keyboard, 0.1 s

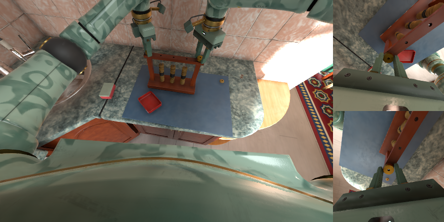R 150 335 423, -1 100 0, -49 0 87, 32. L -85 335 466, 0 100 0, 44 0 -90, 28. Base. Camera 559, 0 90 44, 100 0 0

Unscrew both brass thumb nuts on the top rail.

R> r1 s1 x32 L> x28
